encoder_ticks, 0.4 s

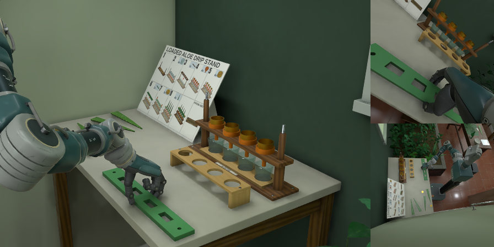R joints 6 67 -46 125 16 -52 59, 397 -223 15, 0 0 -100, 99 12 0, 50, tips 15 13 125, 24 79 125, 6 79 125, -10 40 61, -21 39 55. Torso joints 769. Base. Camera 17 -1155 595, 44 82 -35, 88 -47 1
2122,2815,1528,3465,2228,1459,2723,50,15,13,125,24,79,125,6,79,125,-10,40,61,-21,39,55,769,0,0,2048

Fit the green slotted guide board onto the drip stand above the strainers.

2124,2822,1531,3473,2235,1455,2724,35,17,40,120,23,64,123,5,64,122,-10,41,58,-21,40,53,769,0,0,2048
